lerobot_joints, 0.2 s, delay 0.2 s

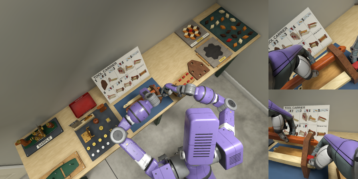R joints 81 46 -47 113 64 -61 55, 540 -59 123, -7 57 -82, 98 18 4, 0, tips 16 36 124, 16 59 125, 7 45 63, -10 44 56. L joints 125 32 -88 105 61 -89 82, 563 67 156, -4 -1 -100, -99 -16 4, 18, tips 17 -34 125, 22 -67 125, 3 -66 124, -10 -40 66. Torso joints 385. Base. Camera 185 222 1349, 36 -7 -93, -38 -92 -8
{"right_j1.pos": 81.1, "right_j2.pos": 45.9, "right_j3.pos": -46.7, "right_j4.pos": 112.8, "right_j5.pos": 64.2, "right_j6.pos": -60.6, "right_j7.pos": 54.8, "right_grip.pos": 0, "right_thumb_x.pos": 15.6, "right_thumb_y.pos": 36.3, "right_thumb_z.pos": 123.7, "right_index_x.pos": 16.0, "right_index_y.pos": 58.5, "right_index_z.pos": 125.1, "right_middle_x.pos": 6.5, "right_middle_y.pos": 44.6, "right_middle_z.pos": 63.2, "right_ring_x.pos": -9.9, "right_ring_y.pos": 43.5, "right_ring_z.pos": 55.8, "left_j1.pos": 125.2, "left_j2.pos": 31.8, "left_j3.pos": -87.7, "left_j4.pos": 104.7, "left_j5.pos": 61.4, "left_j6.pos": -88.8, "left_j7.pos": 81.7, "left_grip.pos": 19, "left_thumb_x.pos": 16.9, "left_thumb_y.pos": -33.9, "left_thumb_z.pos": 124.6, "left_index_x.pos": 22.4, "left_index_y.pos": -67.5, "left_index_z.pos": 124.6, "left_middle_x.pos": 3.5, "left_middle_y.pos": -66.5, "left_middle_z.pos": 124.3, "left_ring_x.pos": -9.7, "left_ring_y.pos": -40.0, "left_ring_z.pos": 66.2, "t1.pos": 385.4, "forward.pos": 0.0, "left.pos": 0.0, "turn_left.pos": 0.0}

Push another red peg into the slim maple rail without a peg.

{"right_j1.pos": 80.9, "right_j2.pos": 45.8, "right_j3.pos": -46.9, "right_j4.pos": 112.9, "right_j5.pos": 63.7, "right_j6.pos": -60.6, "right_j7.pos": 54.9, "right_grip.pos": 0, "right_thumb_x.pos": 19.6, "right_thumb_y.pos": 66.4, "right_thumb_z.pos": 109.7, "right_index_x.pos": 22.3, "right_index_y.pos": 26.7, "right_index_z.pos": 108.1, "right_middle_x.pos": 6.5, "right_middle_y.pos": 44.7, "right_middle_z.pos": 63.1, "right_ring_x.pos": -9.9, "right_ring_y.pos": 43.6, "right_ring_z.pos": 55.9, "left_j1.pos": 125.4, "left_j2.pos": 31.8, "left_j3.pos": -87.6, "left_j4.pos": 104.7, "left_j5.pos": 61.5, "left_j6.pos": -88.9, "left_j7.pos": 81.7, "left_grip.pos": 3, "left_thumb_x.pos": 18.4, "left_thumb_y.pos": -62.4, "left_thumb_z.pos": 112.6, "left_index_x.pos": 21.4, "left_index_y.pos": -53.8, "left_index_z.pos": 120.5, "left_middle_x.pos": 4.8, "left_middle_y.pos": -53.3, "left_middle_z.pos": 118.0, "left_ring_x.pos": -9.7, "left_ring_y.pos": -40.0, "left_ring_z.pos": 65.5, "t1.pos": 385.5, "forward.pos": 0.0, "left.pos": 0.0, "turn_left.pos": 0.0}
